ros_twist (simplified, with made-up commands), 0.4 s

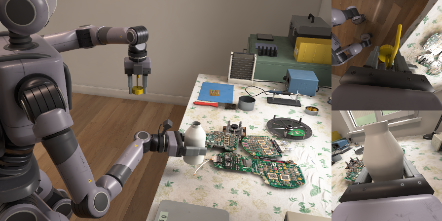R 540 -312 120, 89 -44 -10, -44 -90 0, 74. L 429 -51 256, -1 1 -100, 90 -43 -1, 43. Camera -96 -1042 743, 49 74 -46, 84 -54 3

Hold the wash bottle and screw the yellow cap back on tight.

right_twist: {linear: {x: -0.064, y: 0.197, z: -0.014}, angular: {x: 0.00, y: 0.00, z: 0.68}}
right_gripper: {position: 0.068}
left_twist: {linear: {x: 0.000, y: 0.000, z: 0.000}, angular: {x: 0.00, y: 0.00, z: 0.00}}
left_gripper: {position: 0.033}
